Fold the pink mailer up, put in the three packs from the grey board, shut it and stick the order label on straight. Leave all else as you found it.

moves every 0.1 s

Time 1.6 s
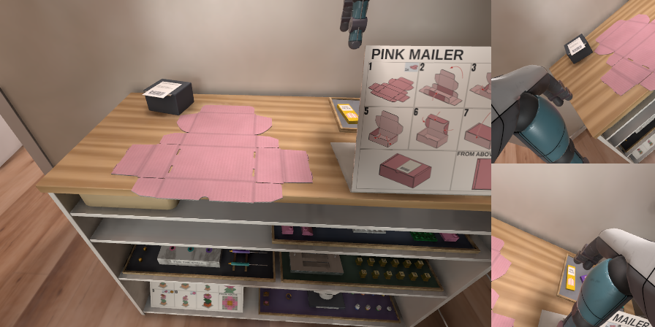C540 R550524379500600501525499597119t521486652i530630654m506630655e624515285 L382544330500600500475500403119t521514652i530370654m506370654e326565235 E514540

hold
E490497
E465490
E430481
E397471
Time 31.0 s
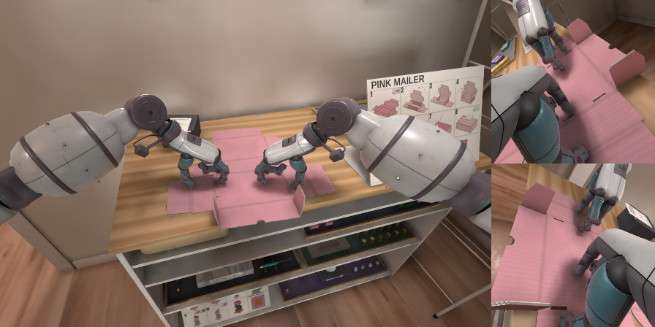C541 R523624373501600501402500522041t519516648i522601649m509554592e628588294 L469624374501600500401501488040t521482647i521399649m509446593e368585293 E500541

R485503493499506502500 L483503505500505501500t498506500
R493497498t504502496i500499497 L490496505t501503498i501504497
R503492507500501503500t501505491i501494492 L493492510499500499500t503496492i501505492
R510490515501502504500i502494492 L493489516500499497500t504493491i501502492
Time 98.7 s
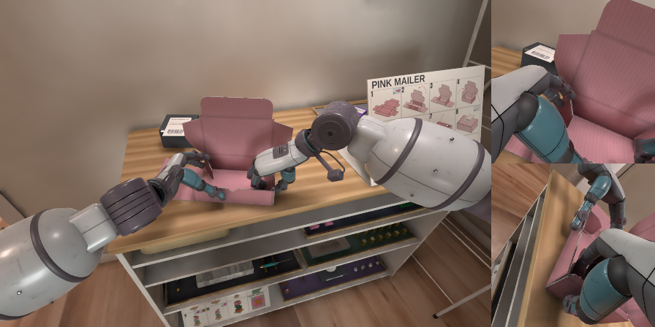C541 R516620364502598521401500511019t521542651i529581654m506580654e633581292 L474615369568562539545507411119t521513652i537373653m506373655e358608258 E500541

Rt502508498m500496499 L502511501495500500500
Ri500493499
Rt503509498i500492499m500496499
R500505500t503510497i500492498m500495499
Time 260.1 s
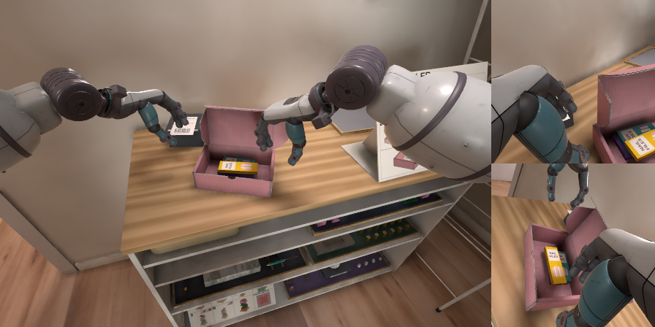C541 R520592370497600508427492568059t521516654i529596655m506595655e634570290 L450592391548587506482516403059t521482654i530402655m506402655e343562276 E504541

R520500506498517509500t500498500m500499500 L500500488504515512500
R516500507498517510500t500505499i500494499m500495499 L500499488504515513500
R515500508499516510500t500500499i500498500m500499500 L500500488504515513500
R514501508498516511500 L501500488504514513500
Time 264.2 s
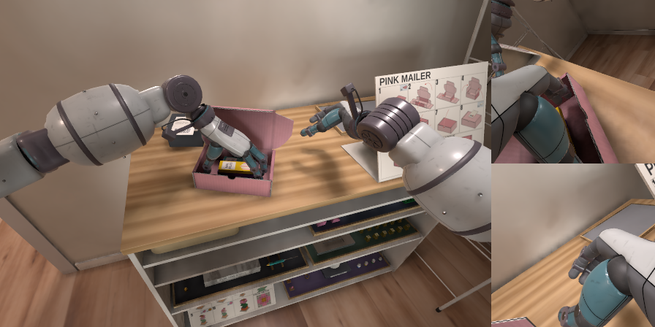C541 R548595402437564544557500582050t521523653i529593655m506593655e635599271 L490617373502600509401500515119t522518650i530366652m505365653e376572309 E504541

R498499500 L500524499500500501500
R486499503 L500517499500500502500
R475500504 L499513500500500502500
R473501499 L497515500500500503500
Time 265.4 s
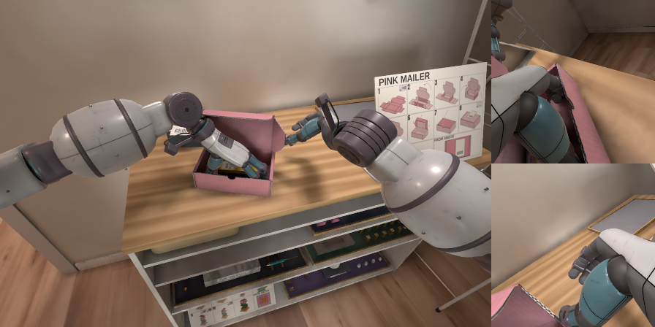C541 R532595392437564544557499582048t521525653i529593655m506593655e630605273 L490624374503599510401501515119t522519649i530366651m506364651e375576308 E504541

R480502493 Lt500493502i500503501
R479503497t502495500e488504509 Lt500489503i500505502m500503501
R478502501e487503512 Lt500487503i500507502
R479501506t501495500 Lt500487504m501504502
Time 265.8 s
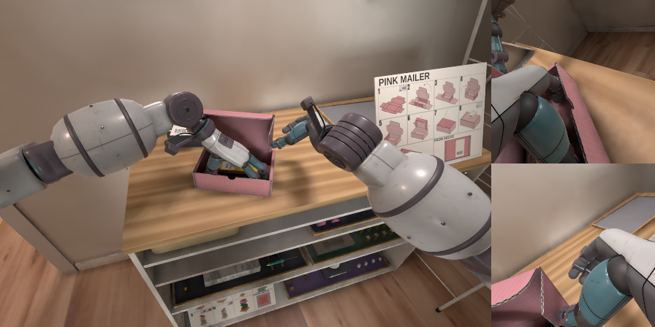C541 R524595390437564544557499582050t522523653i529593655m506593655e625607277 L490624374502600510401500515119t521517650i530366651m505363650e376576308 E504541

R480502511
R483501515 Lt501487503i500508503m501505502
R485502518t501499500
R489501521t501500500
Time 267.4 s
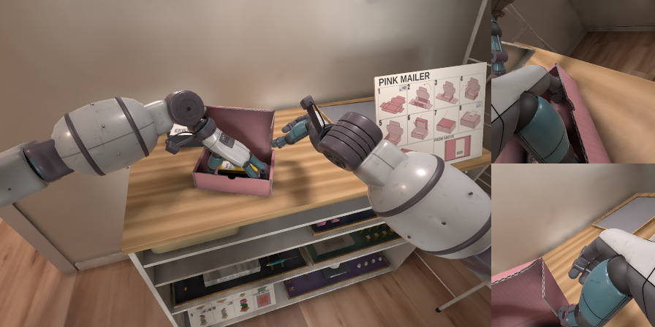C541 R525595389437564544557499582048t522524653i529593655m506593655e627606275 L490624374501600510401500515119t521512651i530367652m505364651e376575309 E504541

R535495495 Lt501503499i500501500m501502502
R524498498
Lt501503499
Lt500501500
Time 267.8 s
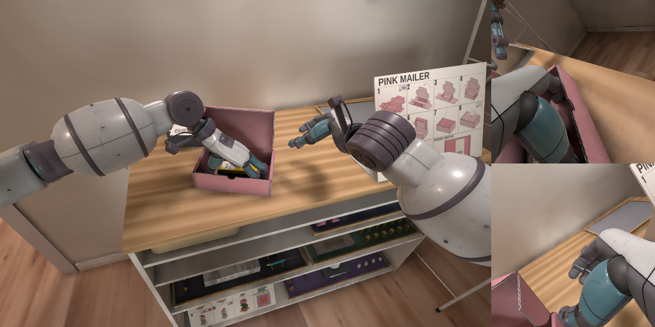C541 R536593387437564544557500582049t522523653i529593655m506593655e635602269 L490624374502599510401500515119t521514651i530367652m505365651e376576309 E504541

Lt501497501i500503501m500503502
Li500504501
hold
Lt501498501i500503501
R501503503
hold
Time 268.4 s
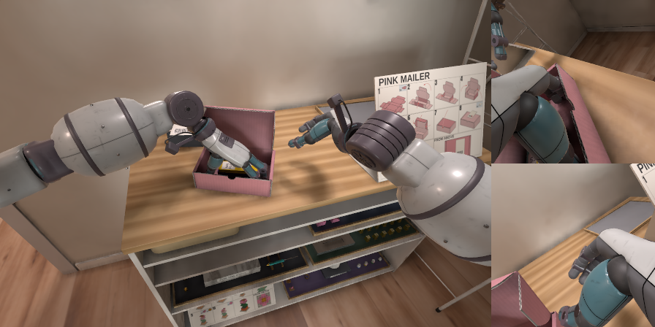C541 R536593387437564544557500582049t522523653i529593655m506593655e635602269 L490624374502600510401500515119t521514651i529367651m505364651e376576308 E504541

hold
hold
R495493506497496494500t500498500i500501500m500501500 L500509501499500503500
R489484510493491488500 L501498500499500501500t501499500
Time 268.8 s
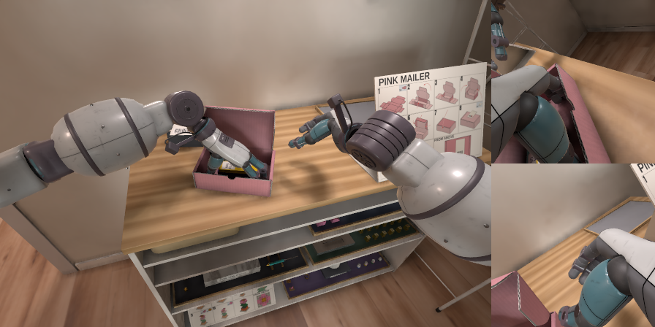C541 R536593387438566542556499583050t521523653i529593655m506593655e634601270 L490624374502600510401501515119t521515651i529367652m505365651e376576308 E504541

R486476512492488485500 L500478499503500500500i500502501e495487501
R485478510491488484500 L498457496507500500500t501490504i500508504m501507503e489478499
R486476507492489484500 L491444491509499498500t500481505i500513505m501509503e481475493
R486475507492489484500 L482447488506499497500t500478505i500515504m500509502e476481486
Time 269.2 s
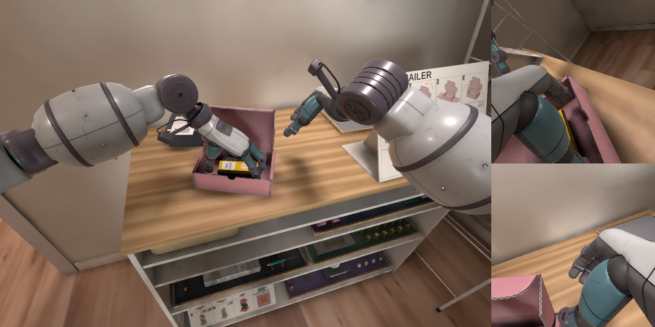C542 R531584390449582525542499591052t521522653i529594655m506594655e630588285 L489610372503599517401501515111t522505654i529375655m506372655e371569306 E504541

R486478508491489485500 L469457491502498495500t500498499i500496499m500498500e471485479
R485478510491489485500 L460466498499498494500t500503497i500493498m500499499e469487475
R484480510491489485500 L452478507496497494500t500502497i500496498m500502499
R484479509492489484500 L448486515494497494500t500494499i500506500m500508500
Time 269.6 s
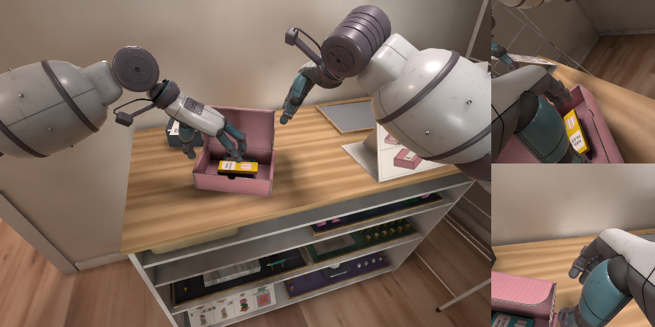C541 R526576392462592510529502596052t521522653i529594655m506594655e621575300 L477596370509598519401507512105t522499654i529375655m506373654e360564297 E504541

R484479509492488485500 L446491519493497494500t499491500i500509500m500510500
R482480509491488485500 L446492521493497495500t499489500i500510500m500511500
R477482509490488486500 L449492524493497495500t500489500i500510500m500511500e491495491
R471484509490489487500 L455492529492496496500t500496500i500510500m500511500
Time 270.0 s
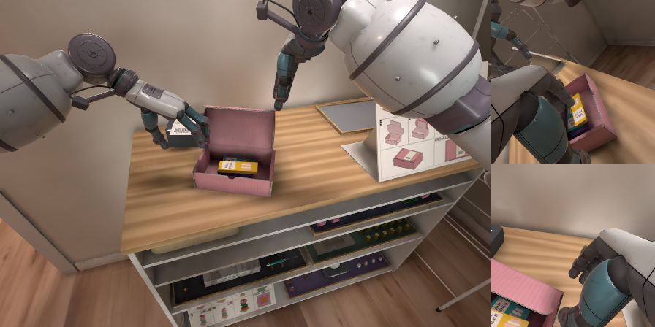C541 R521568395482598494515509598052t521522653i529594655m506594655e608562312 L456592377517598510402516507082t521489653i529386655m506386654e354564291 E504541

R462491510488489491500 L476492539491494497500t500497500i501510500m500511500
R453497510486490495500e446476527 L500494549490492498500t500498500i501510500m500511500
R447506510485491499500 L518496555490491499500i500504500m500505500
R449509508486493502500 L523497556491491500500t500498500i500504500m500504500e545492543
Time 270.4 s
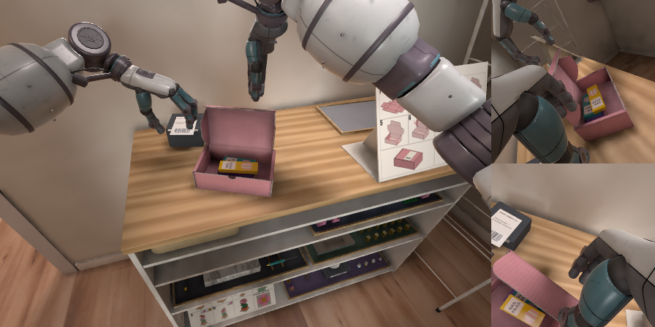C541 R502565398495596472500528596052t521522653i529594655m506594655e588552323 L450588395522598498403522495063t521484653i530399655m506400654e364563302 E504541

R465508504491496502500 L527499552491493500500t500494500i500504500
L530502546492495499500t501485499i500510499m500506499
R500500499 L538514529494500497500t500501500i500501500m500501500
L545524513496505495500t500505500i500498500m500499500
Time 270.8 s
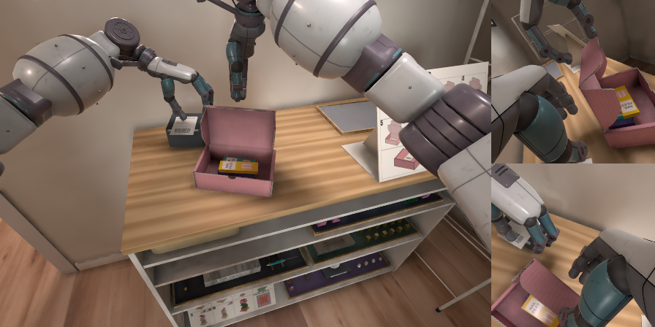C541 R493567399495593464497536593052t521522653i529594655m506594655e578551325 L461589413525596487404524486049t522474653i530406655m506404654e384561317 E504541

L548534499497510494500e537518516
L545535494498511493500t500503500
L543536491498512493500
L541536490498511493500
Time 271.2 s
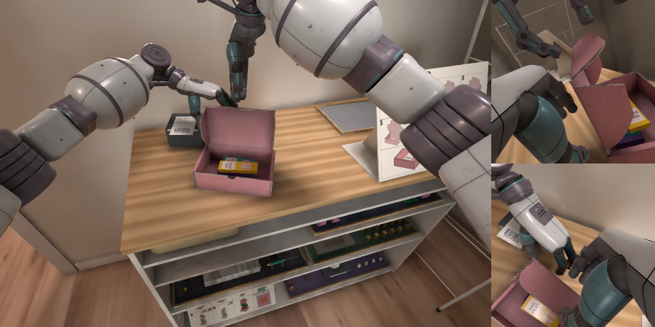C541 R493567399495593464497536593052t521522653i529594655m506594655e578551325 L479603411532593479405532499059t521482653i530402655m506402654e399569323 E504541

L534535490498508496500
L524533490499505498500
L512526488e501513496
L505519486
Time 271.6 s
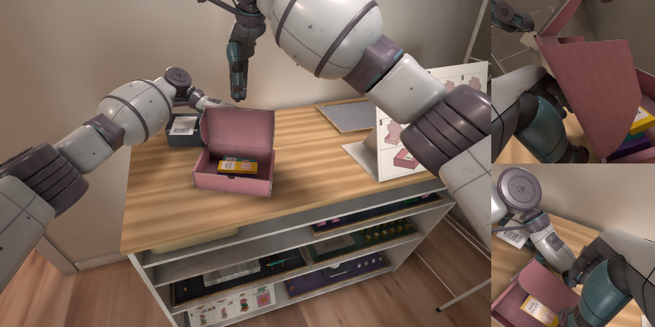C541 R493567399495593464497536593052t521522653i529594655m506594655e578551325 L490616406534591475407536507059t521482653i530402655m506402654e406577323 E504541

L500509489
hold
hold
hold
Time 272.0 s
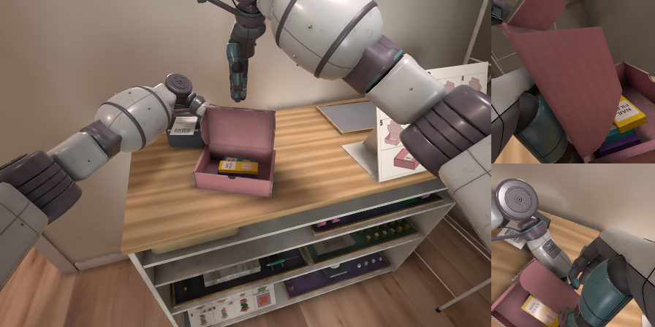C541 R493567399495593464497535593052t521522653i529594655m506594655e578551325 L490618404534591475407536506059t521482653i530402655m506402654e404579322 E504541

hold
hold
hold
R499499499 L500500499
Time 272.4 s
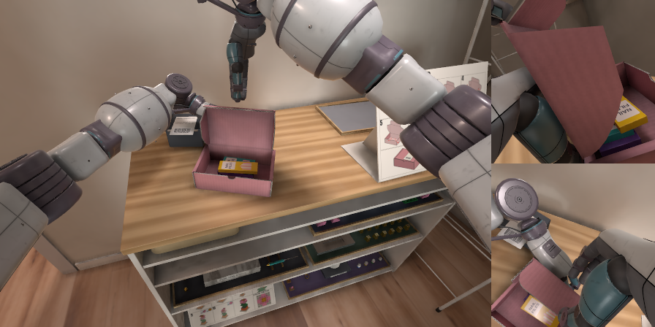C541 R493567399495593464497536593052t521522653i529594655m506594655e578551325 L490618404534591475407536506059t521482653i530402655m506402654e404579322 E504541

R499498498 L500499499
hold
hold
hold
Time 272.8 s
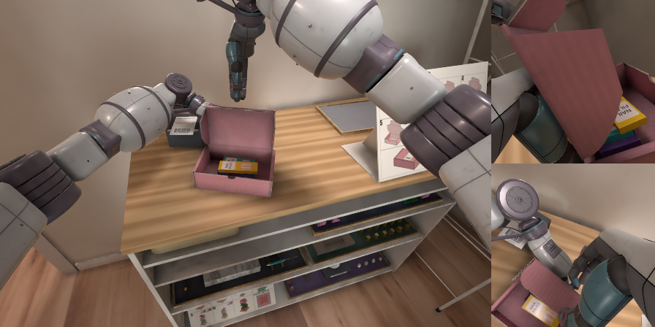C541 R493567398495593464497535593052t521522653i529594655m506594655e578551325 L490618404534591475407536506059t521482653i530402655m506402654e404579322 E504541

R501513505
R501525509t500502501i500497500m500498500
R501529506500501500500t500502501i500498500m500499500 L500501500
R500521498t500508499i500494499m500497499
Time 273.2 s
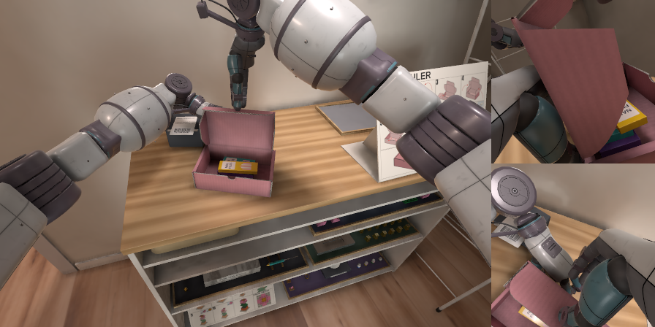C542 R493575400495593464497536593049t521523654i529592655m506593655e578555325 L490618403534591475407536506059t521482653i530402655m506402654e403579322 E504541

R499516490t500503500i500497500m500497500
R499514486t500505500i500495500m500495500
R498511482501500500500t500504500i500496500
R497511478502500500500t500502500i500499500m500499500
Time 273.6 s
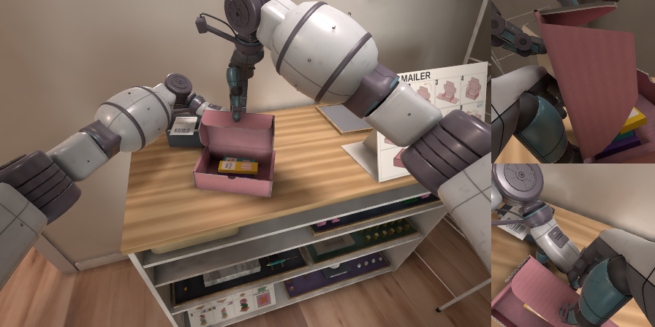C541 R493579395494593465498535594040t522527653i529587655m506588654e581560323 L490618404534591475407536506059t521482653i530402655m506402654e404579322 E504541

R496511476505500500500t500502500m500499500e516511493
R496513476507500499500t500499500i500503500m500501500
R496514476511500498500
R496517476514500497500t499500500i500501500m500500501
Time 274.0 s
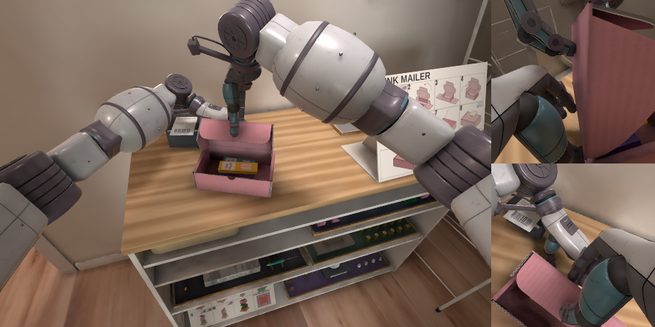C541 R491584387496597474498526597041t522527653i529589655m506589654e588565321 L490618404534591475407536506059t521482653i530402655m506402654e404579322 E504541

R497518478517500497500t500501500m500499500
R497519481518500497500t500501500
R498519485519500497500t500505499i500498499m500498499
R498519487519500497500t500507499i500496499m500498499
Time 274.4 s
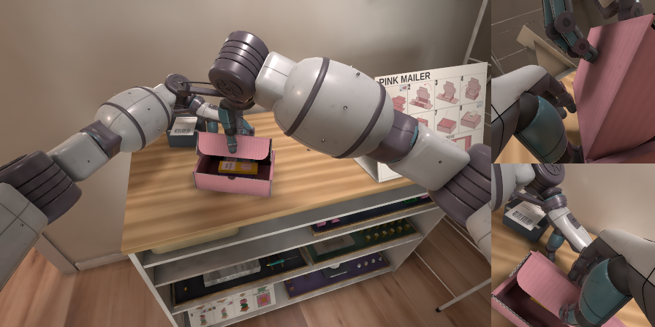C541 R490592380500600502499498600040t522527653i529588654m506587654e595571317 L490618404534591475407536506059t521482653i530402655m506402654e404579322 E504541

R498518490519499497500t500507499e513510492
R499517491519500497500e512509492
R499519491519500497500
R499520489518500497500
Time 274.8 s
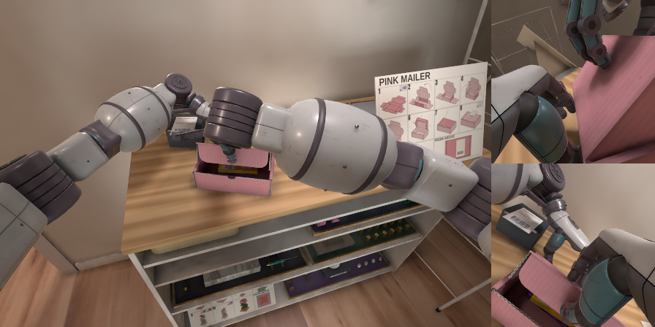C541 R490597376504596528498472596037t521529653i529586654m506586654e599575313 L490618404534591475407536506059t521482653i530402655m506402654e404579322 E504541

R499521489514500497500
R498519491510500498500
R499514495506500499500
hold
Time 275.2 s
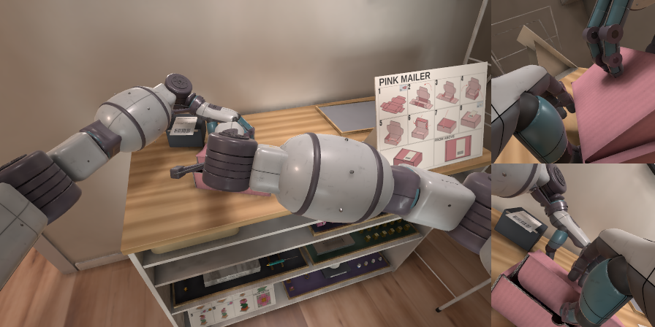C541 R489602373505591541497459591038t522529653i529587654m506587654e601581311 L490618404534591475407536506060t521482653i530402655m506402654e404579322 E504541

Rm500499500
R500502501499500499500
hold
hold
hold
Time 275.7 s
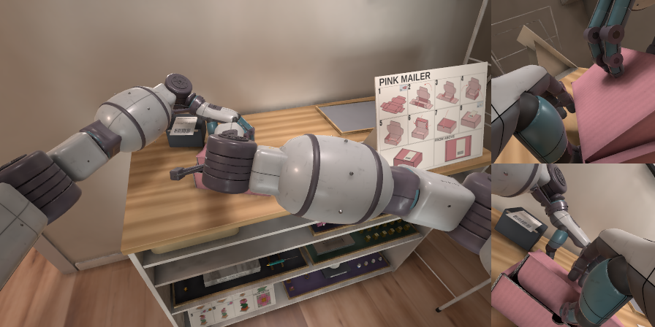C541 R489603373506591541497459591038t522529653i529587654m506587654e601581311 L490618404534591475407536506060t521482653i530402655m506402654e404579322 E504541

R503505498498499500500t500503500i500499500m500499500 Li500499499
R506507495496498499500t499500500i500499500m500499500
R508509493495498499500t500499500i500501500m500501500e510498496
R507508493493498500500 L499497501
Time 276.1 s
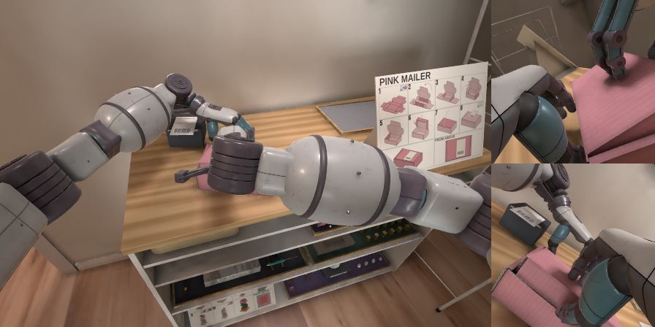C541 R491605371506593537495463593043t522526654i529590654m506589654e603580309 L490618404534591475407536506060t521482653i530401654m506402654e404579322 E504541

R504510493491499501500t500501500 L492483509i500501501
R501511494489499501500t500499500i500500499m500500499 L482467517
R500513496492500501500t500495500i500504500m500504500 L470459517
R500513499t500494500i500507500m500507500 L461462510e488476503
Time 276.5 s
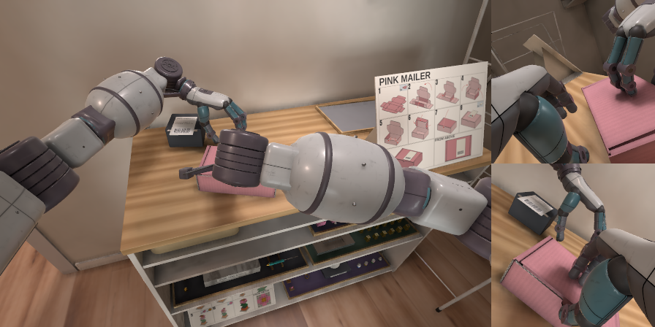C541 R492609368504596527494474596048t522524653i529592654m506591654e604581308 L481606409534591475407536506060t521482653i530402655m506402654e404573324 E504541

R500515499498500500500i500507501m500508501 L455463506e482477500
R499515500i501507501m500505501 L454463505t500498500i500502500m500501500e482477499
R499520501i501507501 L454467504500499501500t500495500i500506500m500505500e481480497
R500524502 L452472504501498502500t500491500i500509500m500508500e476482493
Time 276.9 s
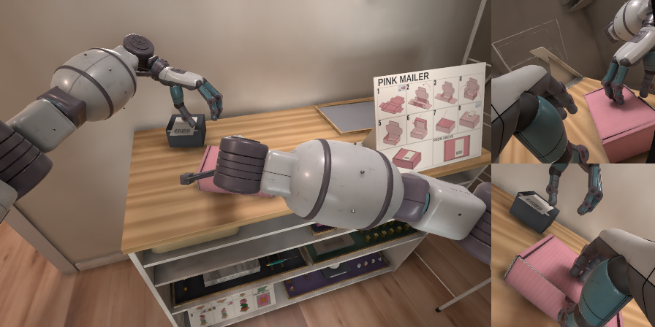C541 R492610369503596529495472596056t521521653i529597654m505598654e604583308 L465592411534591476407536506056t521481653i530404655m506403654e396565324 E504541

R500524503i502505501 L448480502502496503500t500490500i500506500m500510500e468486487
R500521504m501499501 L445486500503493504500t500496500i500506500m500505500e460490481
R499510506m501497501 L443490498504492505500t500497500m500504500e456492476
R499497506i502503502m501496501e497490506 L443491497505491506500t500500499m500501500e457492474
